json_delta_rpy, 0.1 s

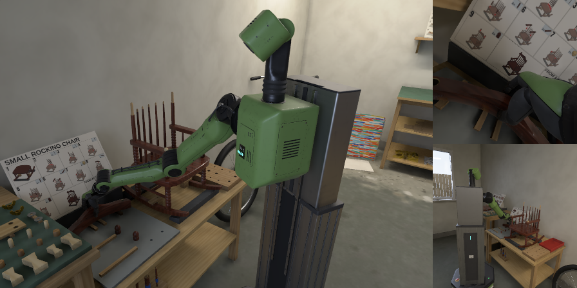R 543 -546 38, 0 0 -100, 50 -87 0, 23, tips 16 27 124, 25 65 125, 7 65 125, -10 42 56. Base. Camera 557 646 838, -42 -82 -39, -89 45 3

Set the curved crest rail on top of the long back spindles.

{"arm": {"position": {"x": 0.9, "y": 0.2, "z": 17.1}, "rotation": {"roll": -0.9, "pitch": 0.0, "yaw": -0.4}, "grip": 0.09}}
